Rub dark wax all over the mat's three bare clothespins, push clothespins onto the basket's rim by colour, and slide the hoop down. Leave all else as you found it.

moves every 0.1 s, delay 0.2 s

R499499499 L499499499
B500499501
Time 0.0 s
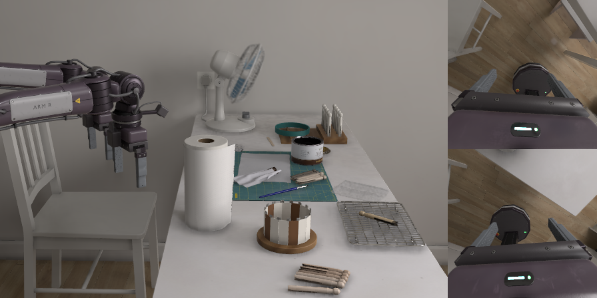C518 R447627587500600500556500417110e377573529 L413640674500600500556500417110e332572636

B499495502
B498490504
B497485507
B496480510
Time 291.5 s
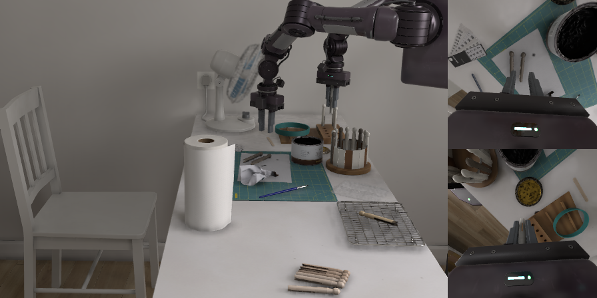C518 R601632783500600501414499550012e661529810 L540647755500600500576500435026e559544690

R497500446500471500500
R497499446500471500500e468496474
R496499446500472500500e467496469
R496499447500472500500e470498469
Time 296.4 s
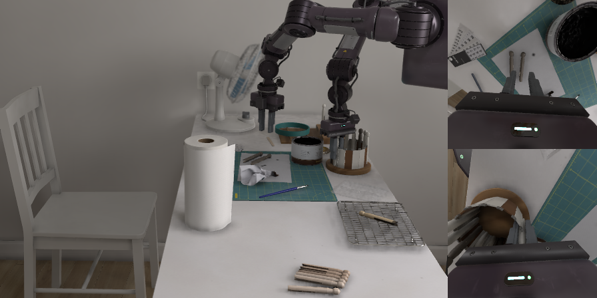C518 R596662728499600500412499452012e626547778 L540646754500600500576500435026e559544690

R501500499500500500509
hold
hold
hold
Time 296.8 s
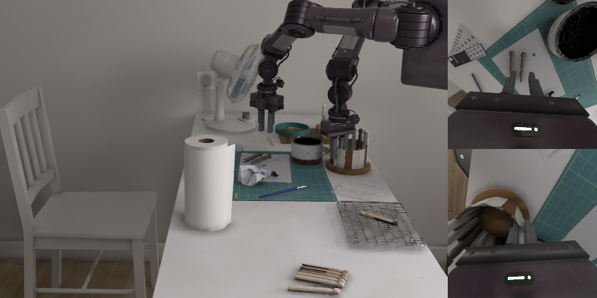C518 R596662728500600500412500452012e626547778 L540647755500600500576500435026e559544690

hold
R501498500 L501500499500501500500
R501492500 L502501499500507500500
R501483500 L502502500500515500500
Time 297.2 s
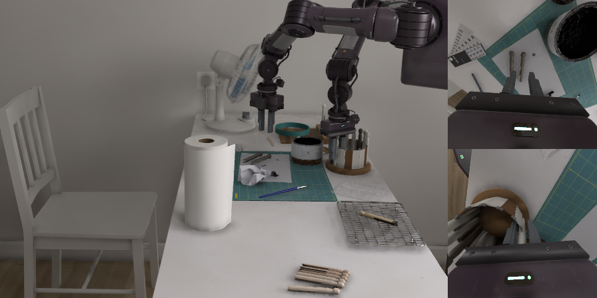C518 R596662728500600500412500452021e626547778 L540646755500600500576500435026e559544690

R502468500 L503504501500527500500
R501456500 L503507501500538500500
R501455501500501501500 L504508502500545500500e505504509
R502462504500503500500 L503508502500547500500e503509508
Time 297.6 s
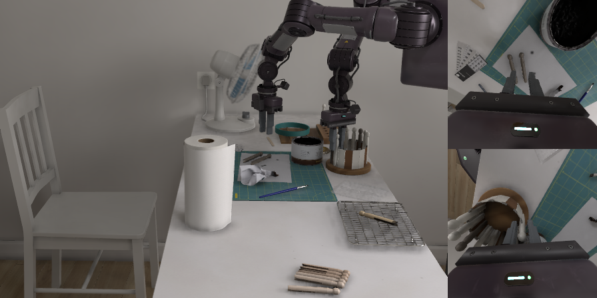C518 R596651728499600500412499452021e627542780 L540648755500600500552500415026e559543691

R504476513500509499500 L503509502500547500500e504511507
R505488523500516500500 L503509502500548500500e504511507
R507496535500524500500 L503508502500548500500e504509506
R510499545500531500500e526501531 L503508502500547500500e505507506
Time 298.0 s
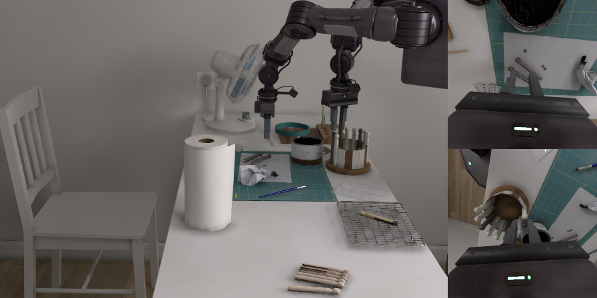C518 R597637732499600500408499461021e632532785 L541652756500600500483500402026e561545693

R511499551499534500500 L503507502501547501500e503507505
R510499552499535500500 L504508501501547500500e503509505
R511501552500536500500 L504509500500548500500e504510506
R510500552501536500500 L503508501500548500500e505510507
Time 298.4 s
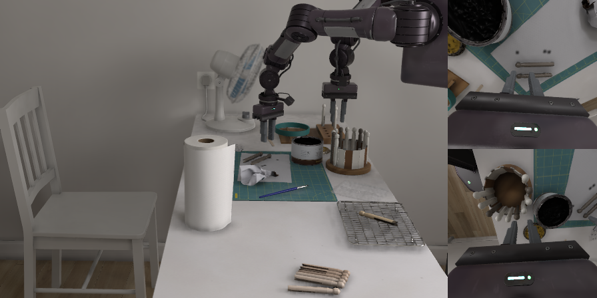C518 R600636753499600499400499508021e643532799 L542656757500600500421500438026e562547694

R510499552500536500500 L502507501500547500500e505511507
R510499552500536499500 L503509501500547500500e506511506
R510499552500536499500 L503508501500547500500e506510508
R510499552500536500500 L503508500500544500500e506509506
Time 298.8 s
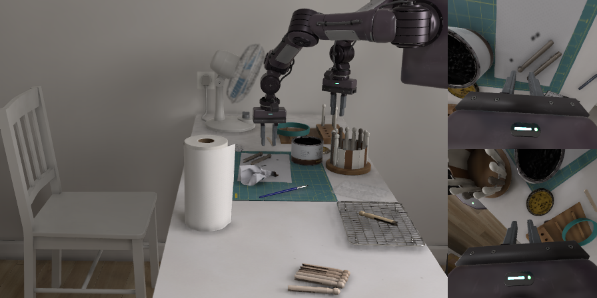C518 R604637773499600500416499554021e660534810 L543660758500600500400500498026e563551696

R510499552500536500500 L502509500501533500500e505509505
R510499551500536500500 L501510499500522500500e506515506
R510499551501536500500 L501513499500512500500
R509499551501536499500 L501516498
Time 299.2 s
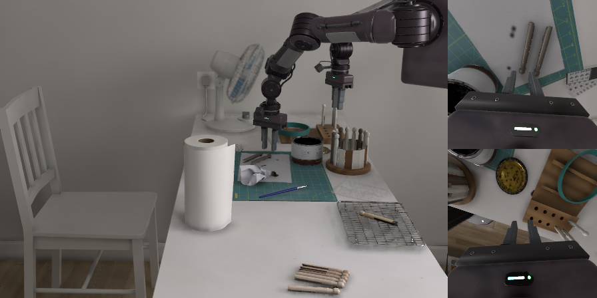C518 R609636800499600499465501594021e674536815 L543664759500600500420500560026e564554697

R509499550500535500500 L500512498
R510499548500534500500 L500508498500499500474
R508499540501529500500e499502500
R505499530501522500500 L501500498
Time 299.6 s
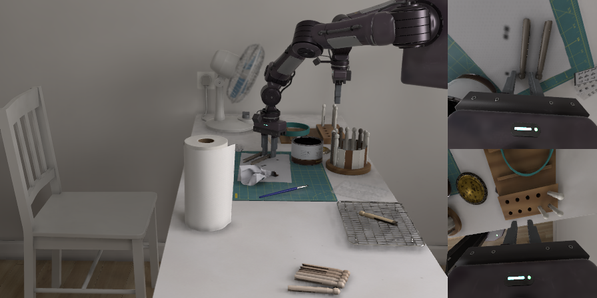C518 R613636820500600499513501599021e682539817 L543670759500600500424500565026e566560699

R503498518501513500500
R502499507500506500500
hold
R500499499
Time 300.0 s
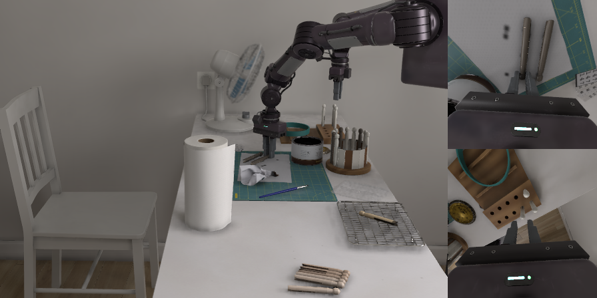C518 R616636835500600500546500589021e683539818 L543671759500600500424500565013e567560699

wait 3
L501498498
L501493498
L500486498
L500474498
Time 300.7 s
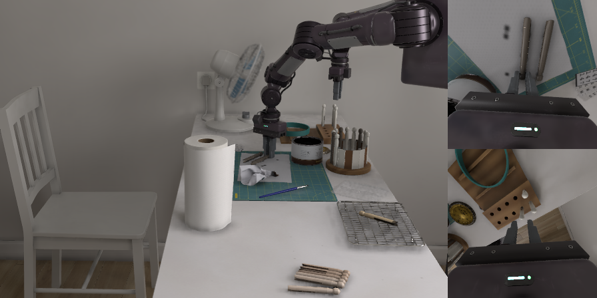C518 R616636836500600500548500588021e683539818 L544671759500600500424500565013e567560699

L501464498
L501457498
L501455497
L501463498
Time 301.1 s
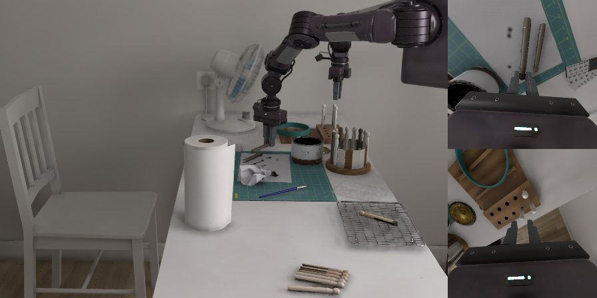C518 R615636836500600500548500588021e683539818 L543660759500600500424500565013e563553696

L501475498
L501487498
hold
L500499499
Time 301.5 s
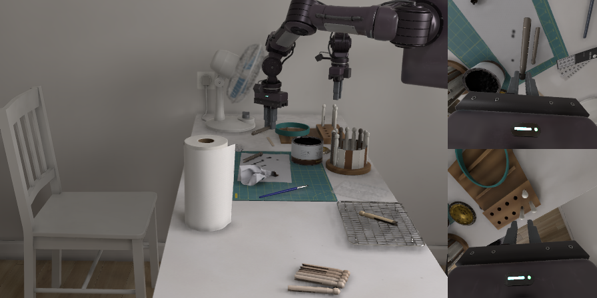C518 R616636836499600500548500588021e683539818 L544644759500600500424500565013e560543693

hold
hold
hold
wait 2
R500498497 L500500497
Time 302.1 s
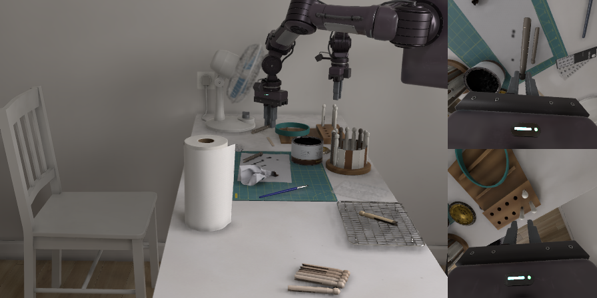C518 R616636836500600500548500588021e683539818 L544644759500600500424500565013e561542693

hold
hold
hold
R500506498 L501506498
R499514498 L501516498
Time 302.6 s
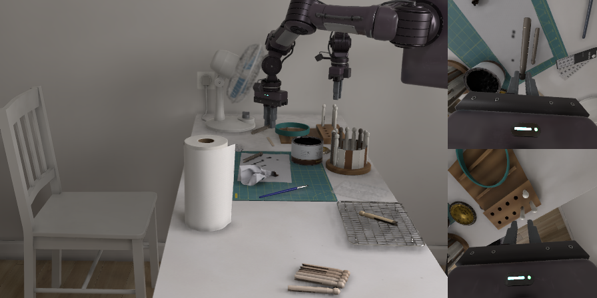C518 R615636835500600500548500588021e683539818 L543644758500600500424500565013e560542692

R499522498 L500529498
R500529499 L500538499
R501536499 L501538498
R501540498 L501531499
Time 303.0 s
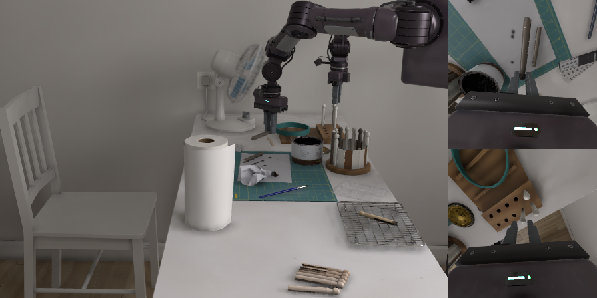C518 R615641835499600500548501588021e681542817 L544649758500600500424500565013e561547694

R501536498 L500524498
R500529498e483514496 L501518498
R500519499e488509496 L501513498
R500510499500500500479 L501511498
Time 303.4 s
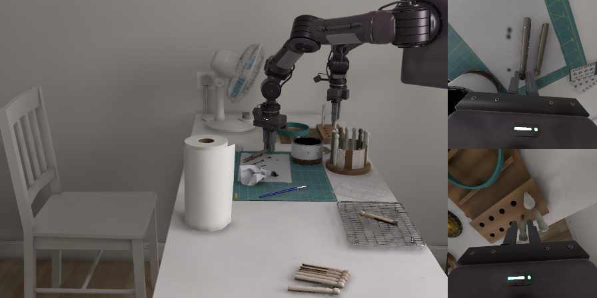C518 R615657835500600499548501588021e677551816 L543665758500600499424501565013e565556698

L500506498
L501502498500500500510
L500500499500500500509
R501502498
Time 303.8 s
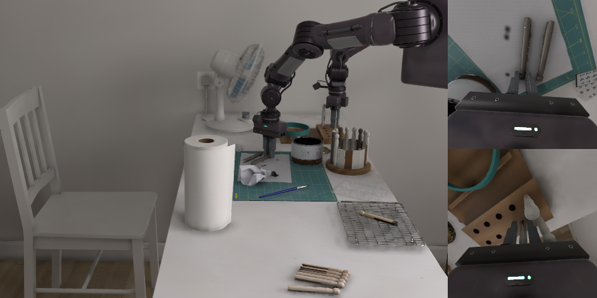C518 R615665835500600500548500588021e674553816 L544671758500600500424500565013e567560699

hold
hold
hold
R501500498500500500500
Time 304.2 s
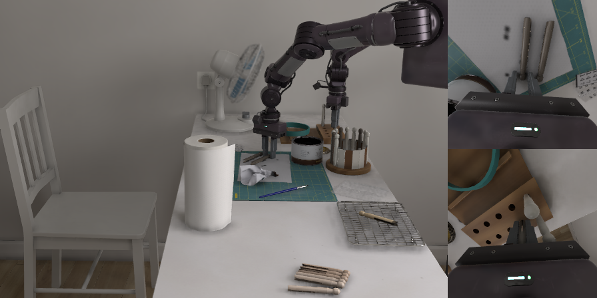C518 R615665835500600500548500588012e674553816 L543671758500600499424500565022e567561700

R501493498
R501482498 L501497498
R501466498 L501490497
R501455498 L501482497501500501503
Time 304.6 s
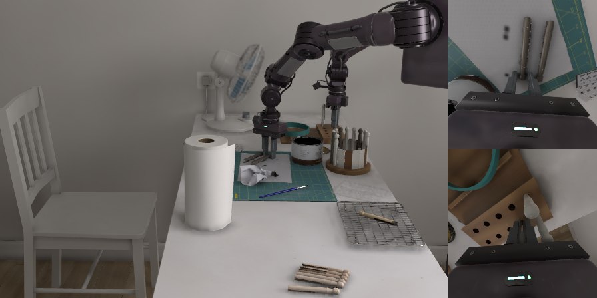C518 R615664835500600500548500588012e675553816 L543672759500600499424501565022e567561700

R501450498 L500474498
R501450497e505476500 L500471498500498500500
R500458492500495499500 L500478498500492499500
R499469485500489499500 L500488497500484499500
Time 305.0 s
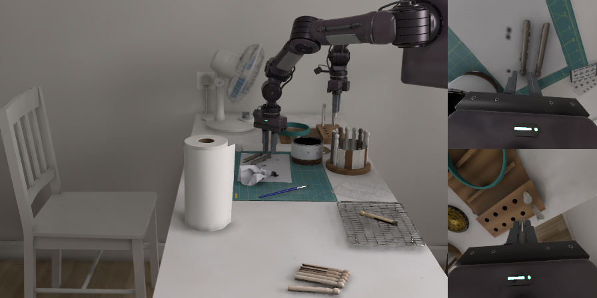C518 R615646835499600500548500588012e681545817 L543664758499600500424499565022e564555697

R497482472500480500500 L499493497500472500500
R495492461500471500500 L499494496500463500500
R494497453500465500500 L499493495500457500500
R493498447500461500500e486493497 L499493495500454500500
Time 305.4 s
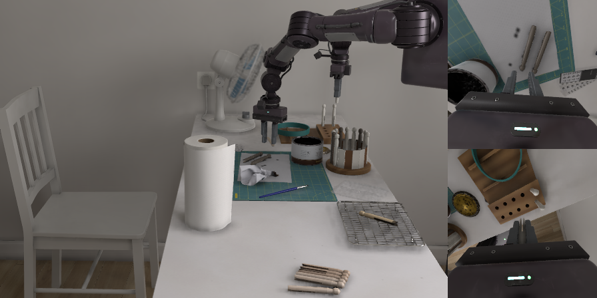C518 R614632828500600500532500595012e683537817 L543658758500600500410500543025e562553694

R493499445500459500500 L499494496500453500500
R493500446500459500500 L498493496500453500500
R493500446500459500500 L499493496500453500500
R493499445500459500500e471494491 L499493497500452500500
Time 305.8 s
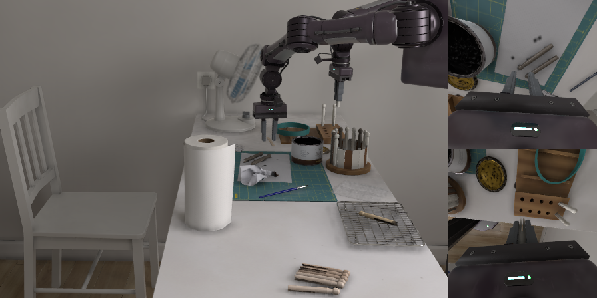C518 R611632806500600500473500596012e679534816 L542655757500600500403500476025e560556691

R493499445500459500500e469492489 L499493496500452500500e500501500
R493499446500459500500e467494487 L499493496500453500500e500494501
R494499446499459500500e466495484 L499492497500453500500e500492502
R494500446499459500500 L499492497500452500500e500494502
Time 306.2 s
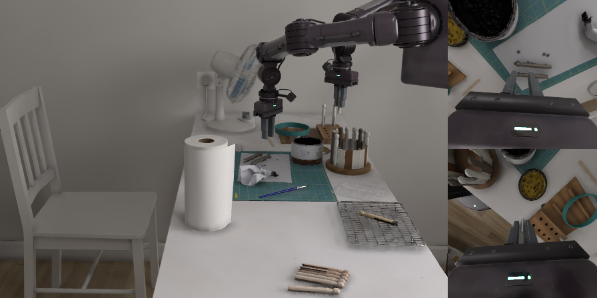C518 R608632783500600500421500561012e668532813 L541652756500600500444500417025e559557689

R493500446500459500500 L499493496500452500500e499495502
R493499446500459500500 L499493496500453500500e500494501
R493499446500460500500 L499493496500455500500e500495501
R494499447500460501500 L499494497500458500500e501497501
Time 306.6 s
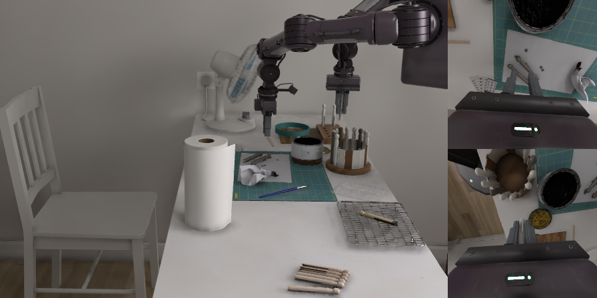C518 R604632759500600500400500502012e652529804 L541649755500600500514500401025e558554688

R495500449500461501500 L500495497500467500500e500498503
R495499454500465500500 L501495498500478500500e500495505
R496499465500473500500 L501497499500488500500
R497499476499481500500
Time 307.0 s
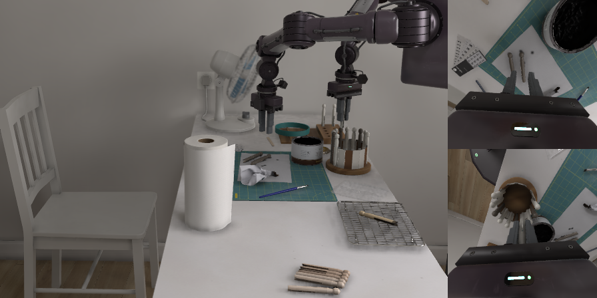C518 R601632735500600500418500443012e636527789 L540647754500600500568500427025e557552687

R499499487499490500500 L502500500500499500500
hold
hold
hold
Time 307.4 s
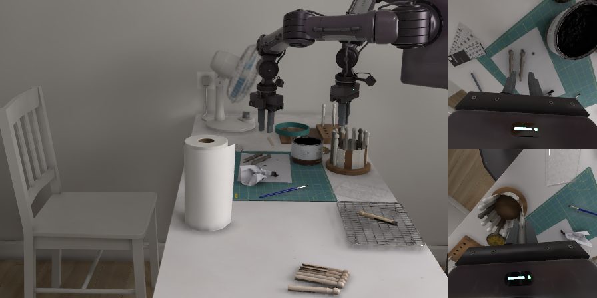C518 R600632724500600500439500421012e630526780 L539646754500600500576500435025e557551687

hold
hold
hold
hold
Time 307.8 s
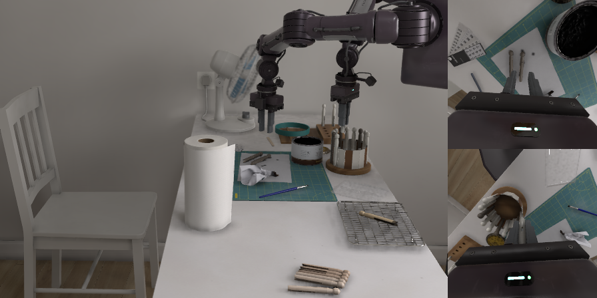C518 R600632724500600500439500421012e630526780 L540646754500600500576500435025e557551687

hold
R502500501 L502499501
hold
hold
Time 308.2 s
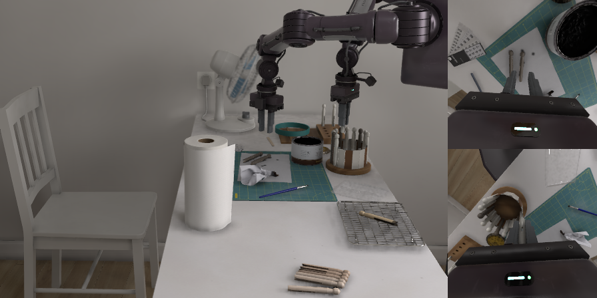C518 R600632724500600500439500421012e630526780 L540646754500600500576500435025e557551686

hold
R502505500500499500500
R502512499
R502520499
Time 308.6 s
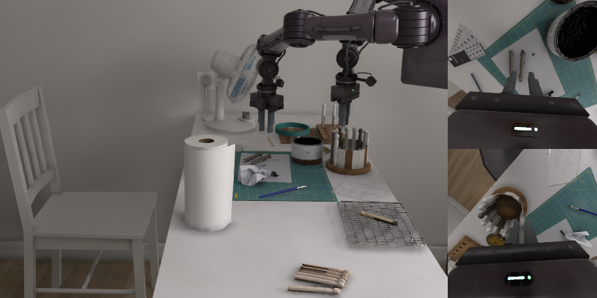C518 R600632724500600500439500421012e630526781 L540646754500600500576500435025e557551687

R502526500
R501524500
R501519500
R502515501
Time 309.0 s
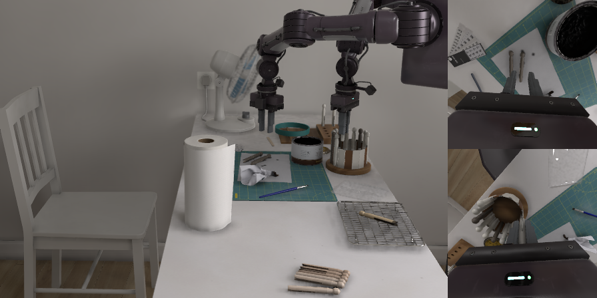C518 R600641724500600500440500420012e628532779 L540646754500600500576500435025e557551687

R502513501
R503515501
R503521502
R503522503 L500500500
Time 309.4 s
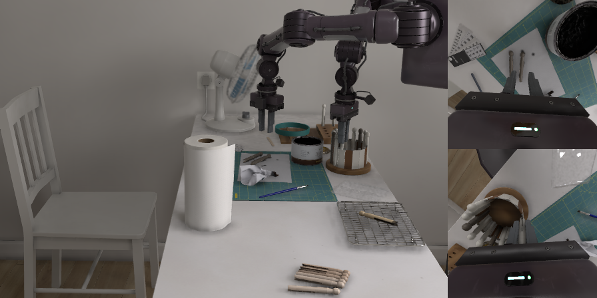C518 R600646724500600500440500420012e627536779 L540646754500600500576500435025e557551687

R502519502
R503514502
hold
hold
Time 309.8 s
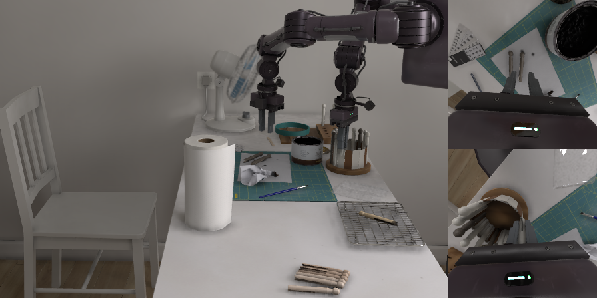C518 R600652724500600499440499420012e626539778 L540646754500600500576500435025e558551687

hold
hold
R503511502
R503515502e497506495
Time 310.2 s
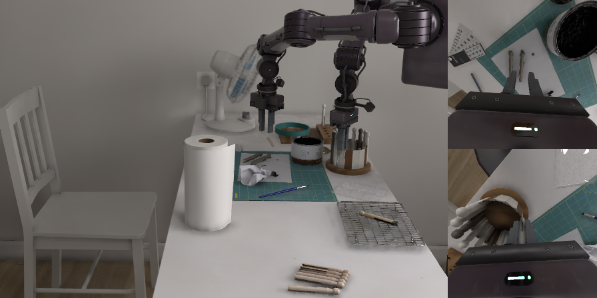C518 R600652724499600500440499420012e626540778 L540646754500600500576500435025e558551687

R503519502e497508496
R503522502e497515495
R503524502e499523499
R504524502e501527502
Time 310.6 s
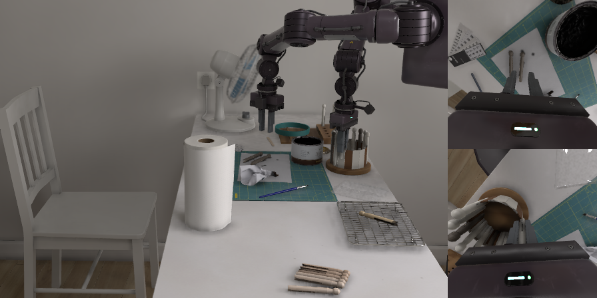C518 R600655724499600499440499420012e626540777 L540646754500600500576500435025e558551687

R504521502e501522501
R504518502
R504514502
hold
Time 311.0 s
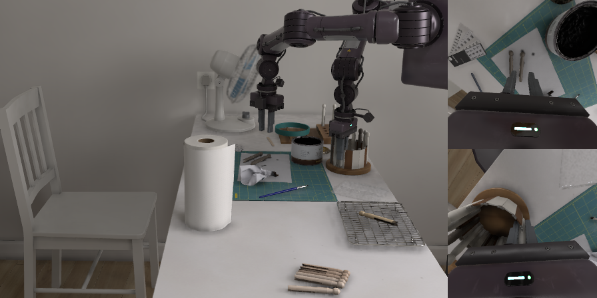C518 R600661724499600500440499420012e626547777 L540646754500600500576500435025e558551687

R504512502
hold
hold
hold
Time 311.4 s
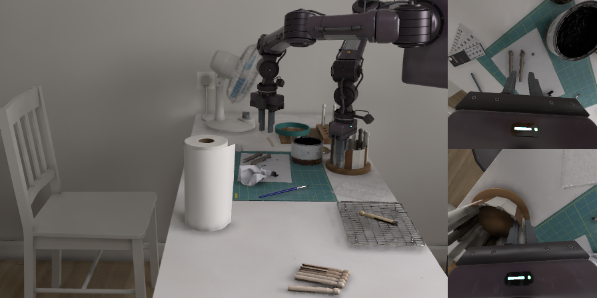C518 R600662724499600500440499420012e626548777 L540646754500600500576500435025e558551687

hold
R503506501
R501501500500500500510
R501500500500500500509
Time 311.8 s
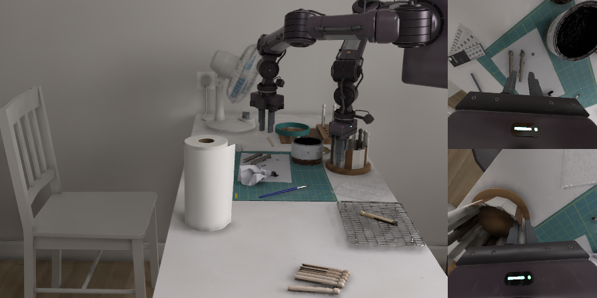C518 R600662724499600500440499420012e626548777 L540646754500600500576500435025e558551687

hold
hold
R502498500 L501500499
R502492500 L498505496
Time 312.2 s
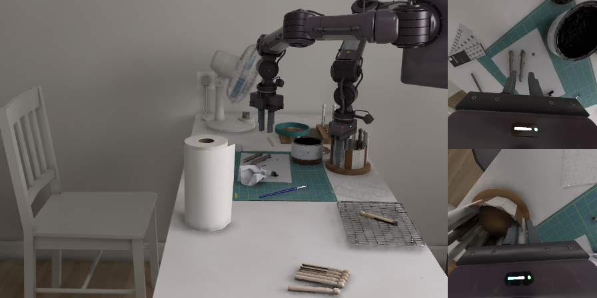C518 R600662724499600500440500420022e626548777 L540646754500600500576500435025e557551687

R501483500 L494512490
R501468500 L487522482
R501457500 L482529476500499501500
R501456500 L482531475
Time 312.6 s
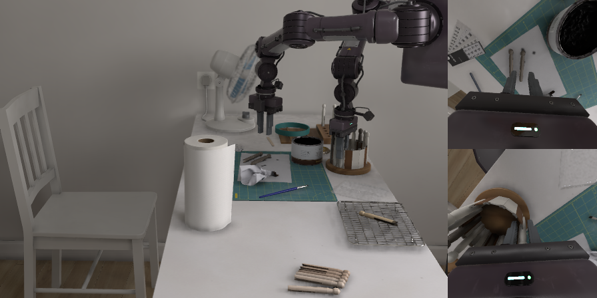C518 R600658724499600500440500420021e626546778 L538649752500600500576500435025e557552686

R501461500 L484529479500499500500
R502475500 L490524487
R502489500 L497520494
R501496500 L501516498
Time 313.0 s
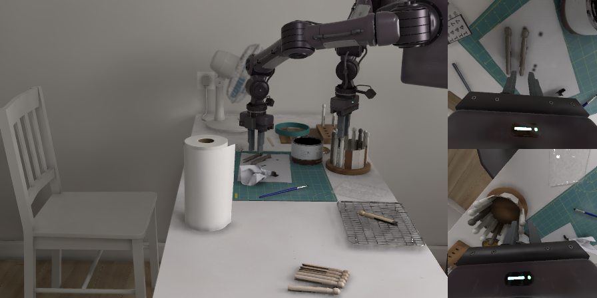C518 R600640724499600500440499420021e629535782 L530662742500600500577500436025e556559681

L501512500
L501507500
L502503499
hold
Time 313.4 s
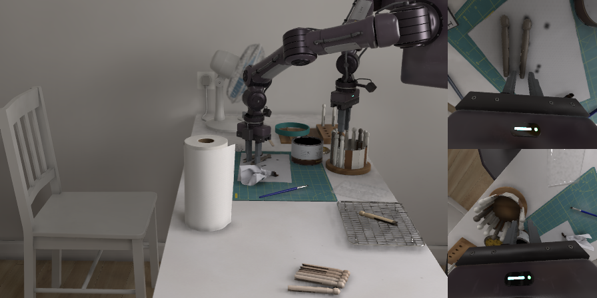C518 R600637724499600500440500420021e629533782 L528670741500600500577500436025e558563683

hold
hold
L502499500500500500475
hold
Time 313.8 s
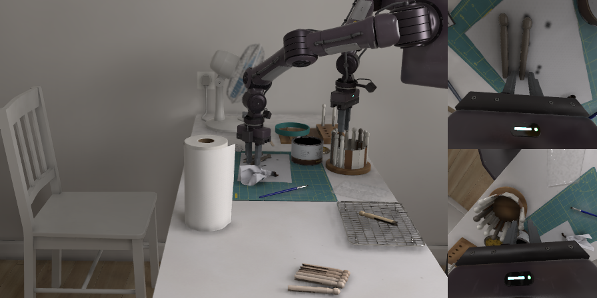C518 R600637724499600500440500420021e629533782 L528671741500600500577500436025e558564683

hold
hold
hold
hold
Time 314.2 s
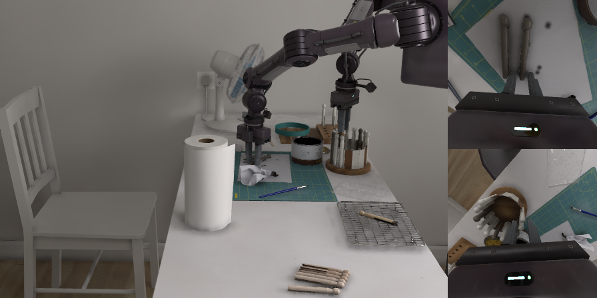C518 R600637724500600500440500420021e629533782 L529671741500600500577500436024e558564683

L501496500
L501490500
L502479499
L502468499
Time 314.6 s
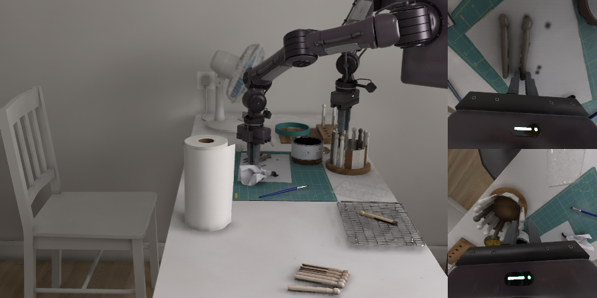C518 R600637724500600500440500420021e629533782 L529671741500600500577500436011e558564683

L501459499
L502454500e494474493
Re501497500 L502459500e497476496
L502469499
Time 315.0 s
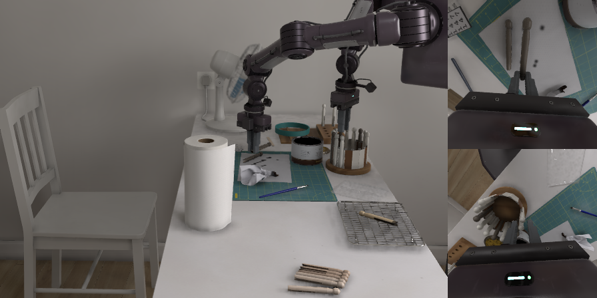C518 R600637724500600500440500420021e629533782 L528658741500600500577500436011e555556678

L502481499
L501491500
hold
hold
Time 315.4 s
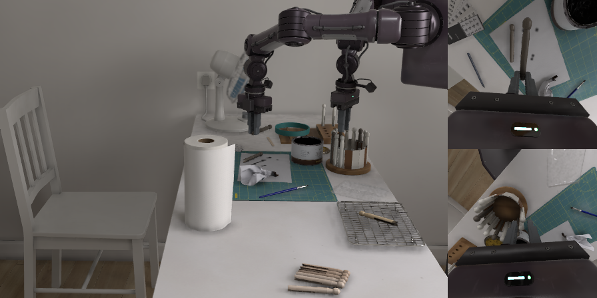C518 R600637724499600500440500420021e629533782 L529644741500600500577500436011e553548676

hold
L508499500502501498500
R501498501499500501500 L517498501505502494500
R500493506498499503500 L530496501510503488500
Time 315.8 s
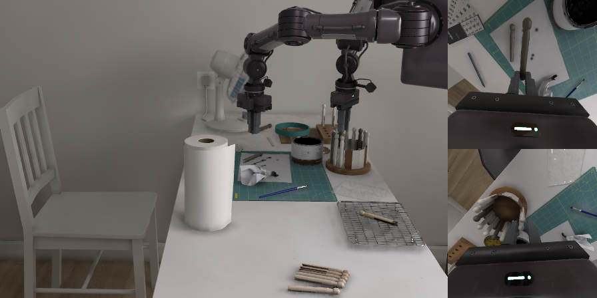C518 R600637724500600500440500420021e629533782 L528644741500600500577500436011e553548676

R499486512496498506500 L543495500514504482500
R497477521494497509500 L553493501519506478500
R496469529491496512500 L559491502522507476500
R495465533490495514500 L561489502523506476500
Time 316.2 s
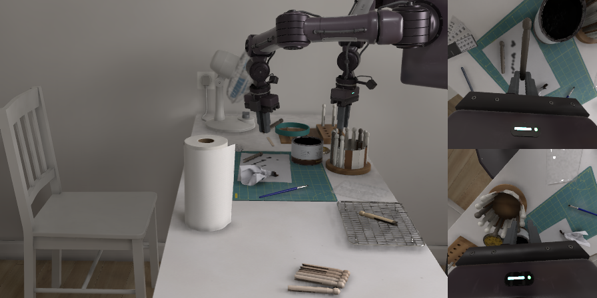C518 R599634726495600497441494419021e633531787 L540642741518598513574496433011e550550665

R495463534490494515500 L561488502524506476500e505521463
R495463532491495514500 L556487500523505477500
R495467529492496513500 L549488499521504480500
R496476522494497510500 L536491499516503485500
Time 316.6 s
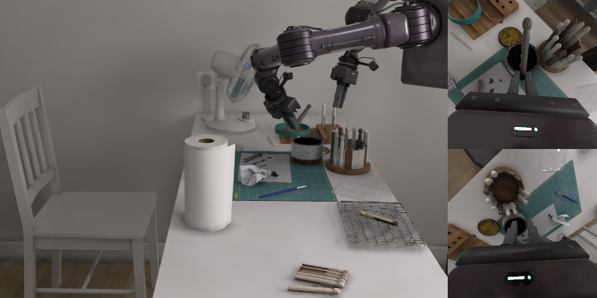C518 R596619740475595482451471418021e657526807 L566638742552576540565496424011e551559645

R498484514496498506500e528501508 L524495499511501490500
R499493507498499503500e513499503 L512498500505500495500
R500498502
hold
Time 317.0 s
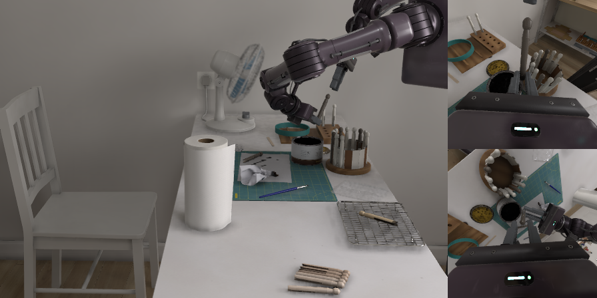C518 R595607750462588471461457419021e678526814 L583635742569550553561500421011e555566636

L501499499
hold
hold
hold
